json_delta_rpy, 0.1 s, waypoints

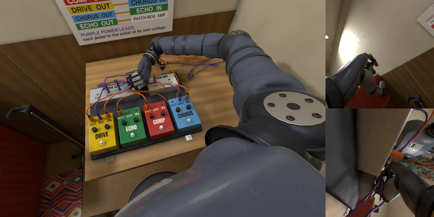R 513 -155 71, 25 90 -35, -96 29 5, 0, tips 16 37 106, 18 56 109, 7 45 63, -10 43 56, -22 42 51. L 518 285 229, 87 0 -50, -50 0 -87, 33, tips 15 -13 110, 15 -80 110, 7 -43 74, -10 -40 66, -21 -39 60. Base. Head -36 58. Camera 103 -40 532, 43 -31 -85, -59 -81 0

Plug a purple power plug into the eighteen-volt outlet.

{"right": {"position": {"x": 2.9, "y": -0.3, "z": -6.6}, "rotation": {"roll": -0.2, "pitch": 0.0, "yaw": -0.1}, "thumb": {"thumb_x": 4.3, "thumb_y": 19.3, "thumb_z": -12.8}, "index": {"index_x": 5.0, "index_y": -20.4, "index_z": -15.0}, "middle": {"middle_x": 0.0, "middle_y": 0.0, "middle_z": -0.1}, "ring": {"ring_x": -0.1, "ring_y": 0.2, "ring_z": -0.2}, "little": {"little_x": 0.4, "little_y": 0.0, "little_z": -0.1}}, "left": {"position": {"x": 2.8, "y": -0.6, "z": -1.3}, "rotation": {"roll": -0.1, "pitch": 0.1, "yaw": -0.1}, "thumb": {"thumb_x": -0.5, "thumb_y": -1.1, "thumb_z": 0.2}, "index": {"index_x": -0.5, "index_y": -0.6, "index_z": -0.1}, "middle": {"middle_x": 0.0, "middle_y": 0.0, "middle_z": 0.1}, "ring": {"ring_x": -0.1, "ring_y": 0.1, "ring_z": -0.5}, "little": {"little_x": 0.1, "little_y": -0.2, "little_z": 0.1}}, "head": {"pan": 0.1, "tilt": -0.1}}
